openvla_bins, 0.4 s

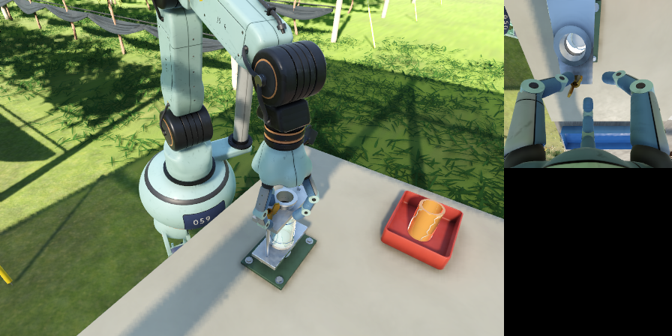R 48 78 537, 0 80 60, 38 55 -74, 48, tips 0 -32 147, 28 17 146, -28 16 146. Camera 581, 0 -80 -60

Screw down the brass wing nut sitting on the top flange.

129 142 109 128 128 128 86 128 129 128 128 128 128 128 128 128
